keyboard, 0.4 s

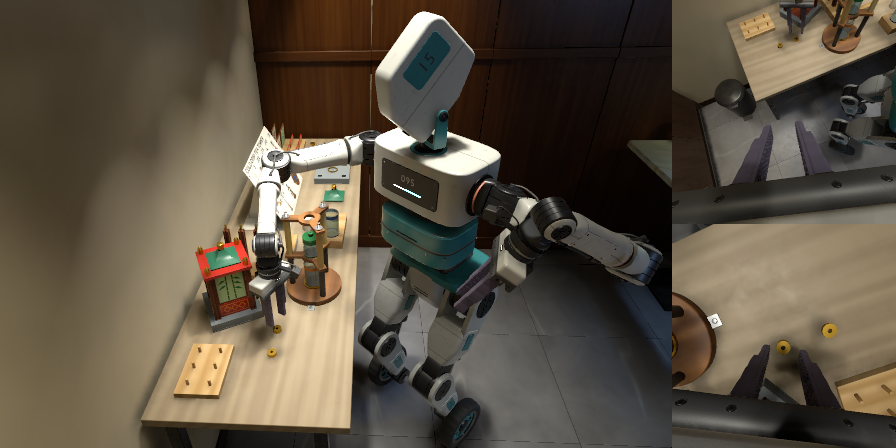R -205 994 994, 0 100 -1, -54 0 -84, 44. L 246 692 733, -47 87 16, 32 0 95, 36. Base. Camera 1060, -2 56 83, 100 3 0

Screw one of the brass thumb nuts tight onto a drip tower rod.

R> f7
